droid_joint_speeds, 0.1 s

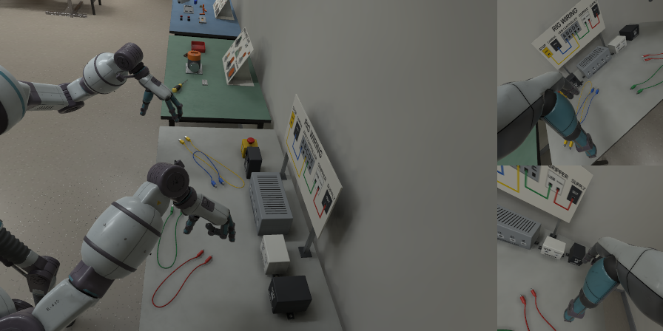R joints 86 23 -54 99 35 -96 55, 799 -8 1078, 0 1 -100, 100 -2 0, 81, tips 22 -12 152, 22 124 154, 8 54 93. L joints 12 56 40 129 65 -95 14, 490 525 1105, 0 0 -100, -100 0 0, 119, tips 21 14 152, 30 -130 154, 6 -130 154. Torso joints 490. Base. Camera 858 -610 1885, 2 76 -65, 99 9 14

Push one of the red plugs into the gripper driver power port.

[-0.27, 0.03, -0.06, 0.11, -0.27, 0.14, 0.35, 0.43, 0.001, 0.034, 0.003, 0.000, -0.036, -0.001, 0.000, 0.000, 0.000, -0.04, -0.03, -0.02, -0.01, -0.03, 0.02, -0.02, 0.00, 0.000, 0.000, 0.000, 0.000, 0.000, 0.000, 0.000, 0.000, 0.000, 0.015, 0.000, 0.000, 0.00]
